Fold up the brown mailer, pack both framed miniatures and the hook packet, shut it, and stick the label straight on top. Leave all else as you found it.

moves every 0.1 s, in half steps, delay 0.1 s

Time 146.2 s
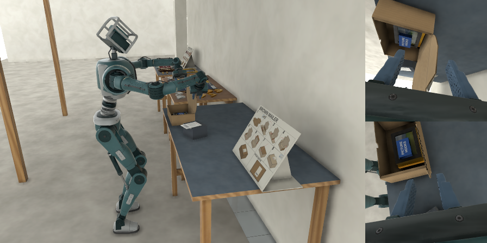C520 R521635727492576565599500513034e461604654 L498637828516576437597499525067e415601883

L518492494
hold
L500500500
R500502503 L502504497501500498494
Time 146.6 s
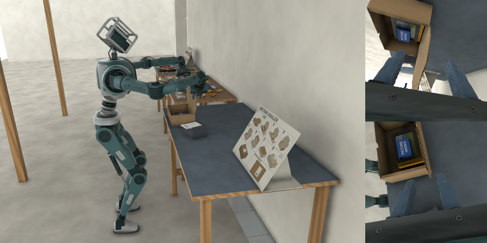C520 R520635727492576565599500513034e461604654 L502635827514575436598500521067e422601879

R498516516497500500500 L502516484503500500500
R495528529496502499500 L501530473504498501500
R494536536496502499500 L503538467504498501494
R496538535 L504540465
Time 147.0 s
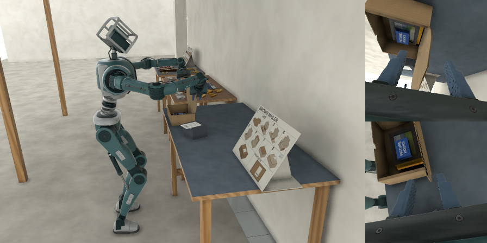C520 R520639731492577564599500513034e462605655 L503639823514577438598500522056e423602879

R496540535497500500500 L506540467502498501494e515504491
R497536530e509508515 L505538471e512506491
R498522519 L504522482500500500494
hold
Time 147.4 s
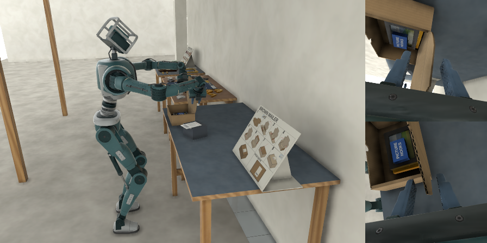C520 R519647738492578562599500513034e464607659 L504647817514578438597500523043e426604876

L500500500501500498493
hold
R500500500
R500500500500500500466 L502500501500500500464
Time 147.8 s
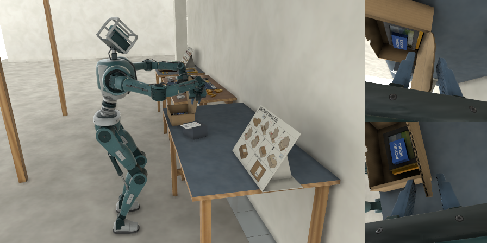C520 R519647738492578562599500512034e464608659 L504647816514578439597500523036e426604876

hold
hold
hold
hold
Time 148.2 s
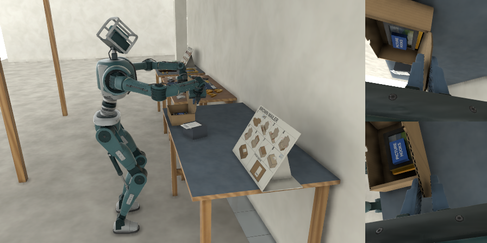C520 R519647738492578562599500513011e464608659 L504647817515578439597500523005e426604876

L498500499
hold
hold
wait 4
R496500499502512501500 L495500496500488500500
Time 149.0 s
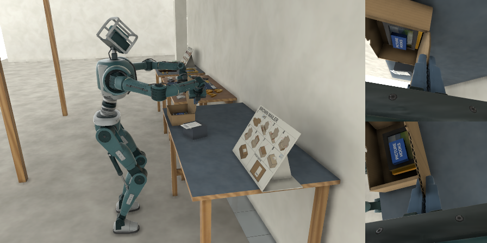C520 R519647738493578562599499513002e464608659 L504647817514578439597500523002e426604876

R490500500502526501500 L491500495500476500500
R484502500501536498500 L485500493500464497500
R480502500501544498500 L482500491501456496500
R476502502501550498500 L479500488499452494500
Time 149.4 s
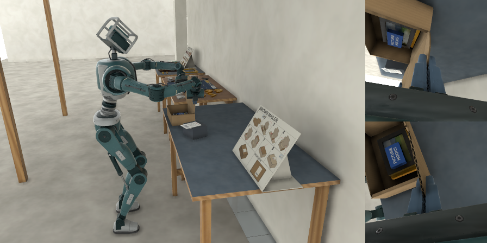C520 R518647738503578563600498497002e460607653 L502647816524578442593500538002e421604880

R475504503502552497500 L480500487499450494500
R475504506502552497500e477484472 L480500484499450494500
R474506507504550495500e485488483 L479500481499450492500
R471506511505550494500e492496491 L478502480499448489500
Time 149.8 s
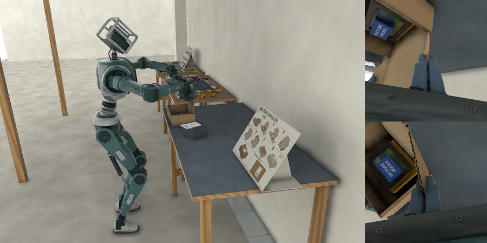C520 R513648738530576558592495460002e454605645 L498648814547576455573496569002e413601884

R470508512506550492500 L479504478497450488500
R473510515507552491500 L483504476495448486500e520520490
R474510517511554489500 L485506473495446484500e540526481
R475512519514554488500 L487506472494446482500
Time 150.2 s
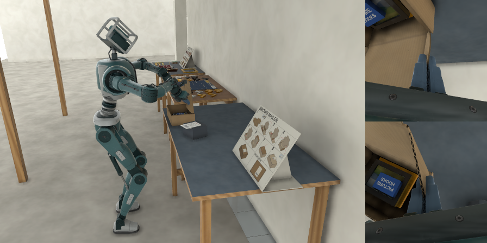C520 R507649740555570545569491429002e453606645 L493649810567571476540492591002e413604884

R477512520515552487500 L487508472490448480500
R480510522515550487500 L491508473489450481500
R483510522517548488500 L494506472489452481500
R486510522517542488500 L494506475489458481500e560548440
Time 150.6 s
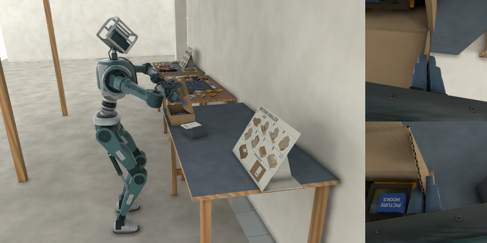C520 R502651744579558522529495405002e461621659 L490651804581558507495496600002e429617872

R485512519517534485500 L494508478490466480500e546544444
R486514515512520484500 L494510482493480479500e525536461
R488516509511510483500 L493512487498490480500e511528476
R488518506509502479500 L490514490502498478500
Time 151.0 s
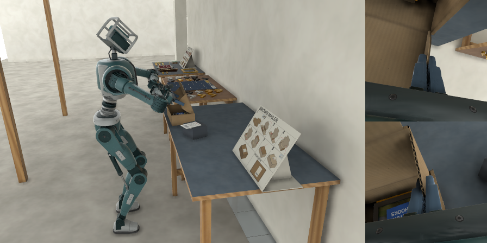C520 R499653747588547508507504400002e462629669 L488653801585547523472504596002e435625863

R485520503505498474500e490520503 L489518491503502474500
R486524502502494471500e490518497 L487520495507506472500
R487526500501492470500e488520493 L487522495509510472500
R488526499499488472500e486516489 L488522496513514474500
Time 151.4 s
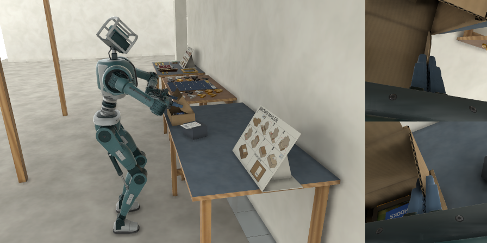C520 R497656746595531509507506400002e461633669 L486657801592531525472506596002e434629861

R490524497497488475500 L490518497513514477500
R493520499496490479500 L492514497509512482500
R494516501497494485500 L497512495507508485500e489514501
R496510502497496490500 L499506494e492510501
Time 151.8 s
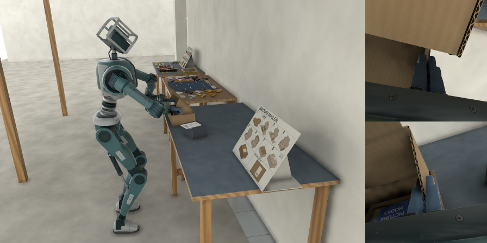C520 R495661745598511515515502401002e458636667 L483661802597511521479502598002e431633862

L499502494502506497500
R500504503
L502498494
R502504504500498500540
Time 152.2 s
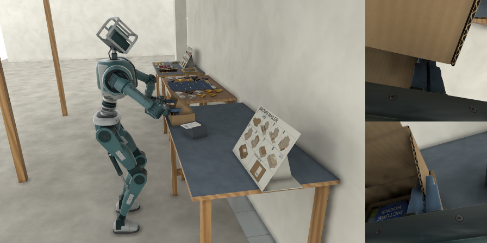C520 R495661745598509515515502401002e458636667 L483662802598509520480501598002e431634862

R500504503500498500540
R502502501498498499540
R503502500498498499540
R503502500498500499540
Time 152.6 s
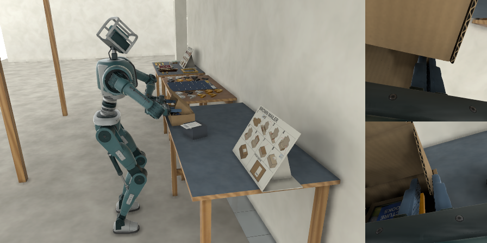C520 R494662746598509516516502401025e457636667 L483662801598510519481501598002e431633862

R501500498500500500540
R500500500500500500532
hold
hold
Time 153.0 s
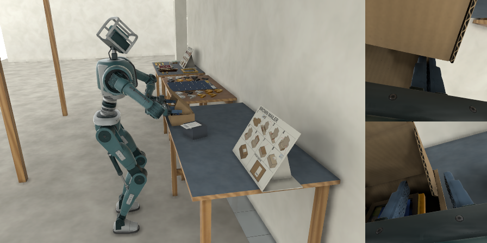C520 R495662746598508517517502401065e457636666 L483662801598510518481501598002e431633862

hold
R492500497500498500500
R459496488499488502500
R424492476499474502500e479480446
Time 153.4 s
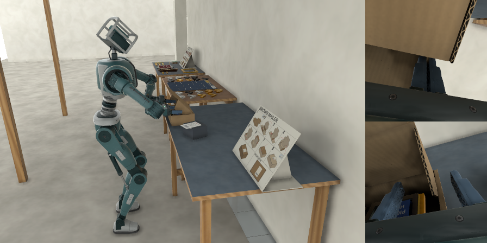C520 R493662745598508518518501402075e456636664 L483662801598510518482501598002e431633862

R427488471495454503500e470440408
R451484469493440505500e454400377
R475478470490438510500
R488474473487440513500
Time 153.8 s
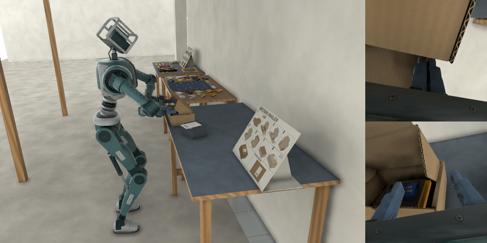C520 R480659739586513550550499414075e447619642 L483662801598510518482501598002e431633862

R496468476486444515500
R498468476483446515500
R500468477483450515500
R504474482484464510500
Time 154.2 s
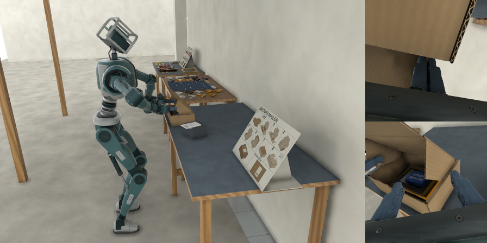C520 R479653734558528576580498440075e427602627 L483662801598510518482501598002e431633862

R502480494488478506500
R502484501492484504500
R500486503492486504500
R502482501493488502500
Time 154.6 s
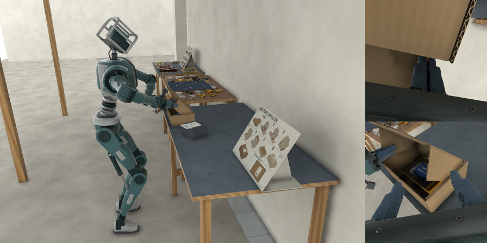C520 R480649732544536582588498453075e425598626 L483662801598510518482501598002e431633862

R502478501496486502500
R503484500493486502500
R504490498490488503500e503494502
R504490498489490504500e502498501
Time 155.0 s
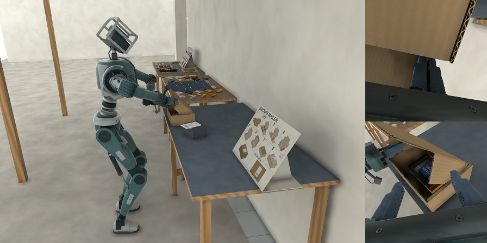C520 R480645733535540585593498463075e426592627 L483662801598510518482501598002e431633862

R507476498484484505500e508490506
R513448505472466506500e532468517
R516430518461452508500e564450538
R514424537457452507500e588428563
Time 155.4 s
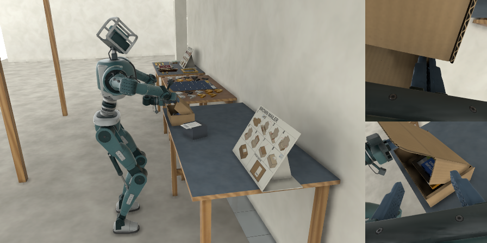C520 R482637733517556581598497482075e433586631 L483662801598510518481501598002e431633862

R510432556458460505500
R508444575460470502500
R505456588464478497500
R503466594467482497500
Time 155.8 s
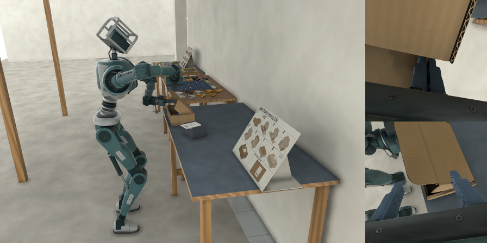C520 R484624744496576565600499508075e448572645 L483662801598510518481501598002e431633862

R500478597472486496500
R497500602480492497500
R493518603487498497500
R490528604490500497500
